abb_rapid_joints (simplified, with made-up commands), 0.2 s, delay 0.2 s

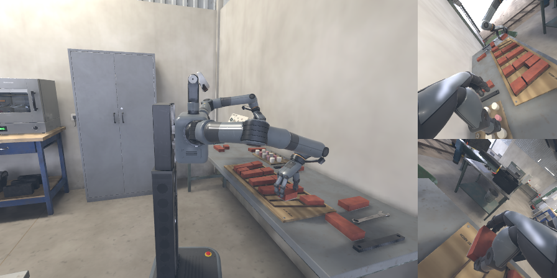R joints 84 69 -94 82 -76 110 2, 480 -312 96, -1 -1 -100, -91 -42 1, 69, tips 17 5 124, 28 90 125, 6 90 125, -13 42 57. L joints 65 102 -54 96 136 -76 -54, 520 397 254, 0 0 -100, -42 91 0, 67, tips 17 -5 124, 27 -89 125, 6 -88 125, -13 -40 67. Torso joints 634. Base. Camera 98 -1181 530, 3 97 -22, 100 -3 1
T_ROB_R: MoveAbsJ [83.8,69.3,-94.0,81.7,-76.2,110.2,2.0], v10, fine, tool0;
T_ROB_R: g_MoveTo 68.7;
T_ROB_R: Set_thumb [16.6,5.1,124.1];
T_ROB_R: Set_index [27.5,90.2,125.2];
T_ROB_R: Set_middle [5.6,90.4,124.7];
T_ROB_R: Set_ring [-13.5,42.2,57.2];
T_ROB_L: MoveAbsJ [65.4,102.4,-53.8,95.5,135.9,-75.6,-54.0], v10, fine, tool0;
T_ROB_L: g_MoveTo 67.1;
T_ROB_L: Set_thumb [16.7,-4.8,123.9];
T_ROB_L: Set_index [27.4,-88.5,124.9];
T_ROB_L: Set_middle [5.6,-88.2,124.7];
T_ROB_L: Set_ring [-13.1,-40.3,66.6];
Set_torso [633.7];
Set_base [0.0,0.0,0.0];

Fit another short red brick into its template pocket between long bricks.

T_ROB_R: MoveAbsJ [85.6,60.7,-93.2,88.9,-66.5,106.6,21.7], v400, fine, tool0;
T_ROB_R: g_MoveTo 54.3;
T_ROB_R: Set_thumb [17.8,25.4,123.2];
T_ROB_R: Set_index [26.6,80.6,125.3];
T_ROB_R: Set_middle [5.6,79.5,123.7];
T_ROB_R: Set_ring [-13.3,41.8,57.3];
T_ROB_L: MoveAbsJ [65.3,102.5,-53.8,95.5,136.0,-75.6,-54.1], v10, fine, tool0;
T_ROB_L: g_MoveTo 67.3;
T_ROB_L: Set_thumb [16.7,-4.6,123.9];
T_ROB_L: Set_index [27.0,-88.8,124.9];
T_ROB_L: Set_middle [5.6,-88.4,124.8];
T_ROB_L: Set_ring [-13.1,-40.3,66.7];
